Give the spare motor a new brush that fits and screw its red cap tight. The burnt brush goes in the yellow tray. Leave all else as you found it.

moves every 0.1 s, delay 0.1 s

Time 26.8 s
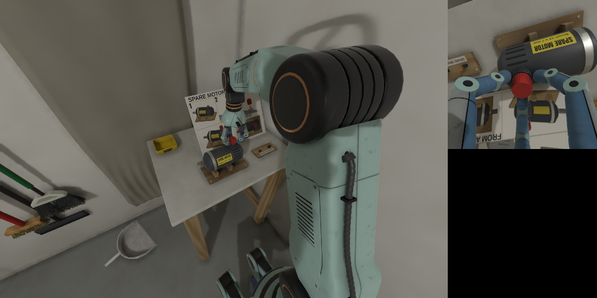C543 R504604379500600500415500552038t500473646i523513646m476514646e526521298 E468543

R500500500500551500500
R500500500500551500500
R500500500500551500500
R500500500500551500500
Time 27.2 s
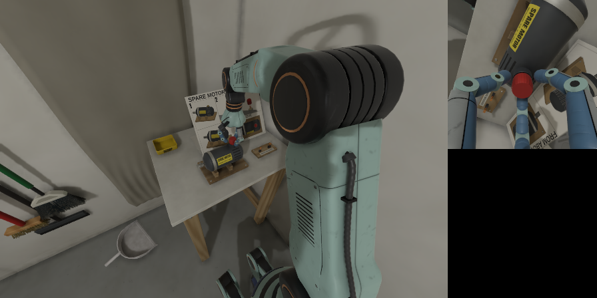C543 R504604379500600500466500594039t500473646i524514646m476514646e526521298 E468543

R500500500500551499500
R500500500501551499500
R500500500501551500500
R500500500500550500500
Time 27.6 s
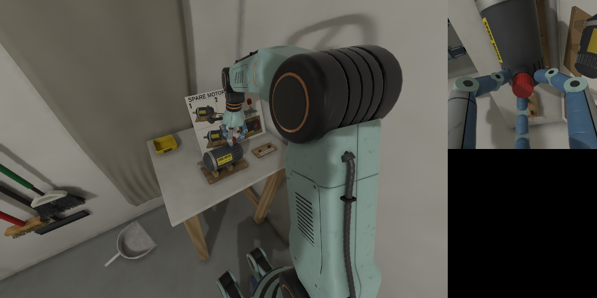C543 R504604379500600500542500591039t500473646i524514646m476514646e526521298 E468543

R500500500500551500500
R500500500501550500500
R500500500501551500500
R500500500500552499500
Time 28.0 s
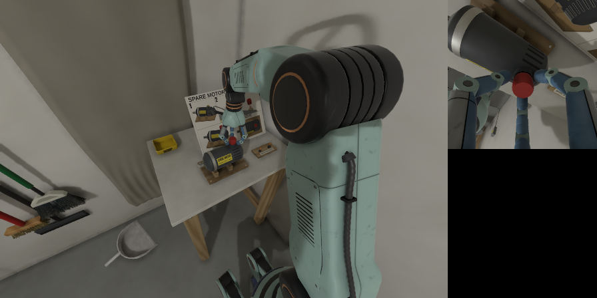C543 R504604379500600500593500536039t500473646i524514646m476514646e526521298 E468543

R500500500500551499500
R500500500501551500500
R500500500501550500500
R500500500500551500500
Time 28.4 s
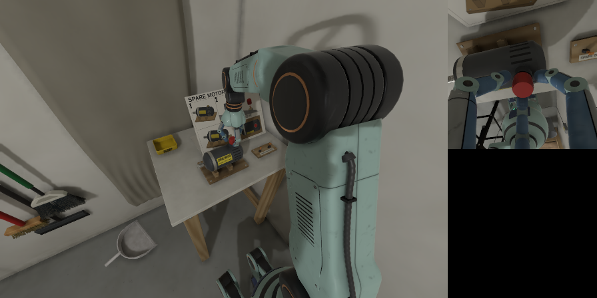C543 R504604379500600500592500461039t500473646i524514646m476514646e526521298 E468543

R500500500500546500500
R500500500500536499500
R500500500500524499500
R500500500500510500500
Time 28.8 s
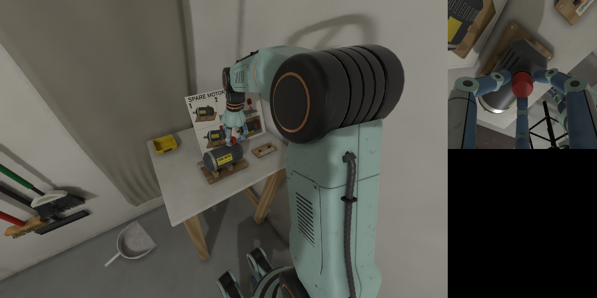C543 R504604379500600500552500414039t500473646i524514646m476514646e526521298 E468543

hold
hold
Rt500504500i496498500m504498500
hold
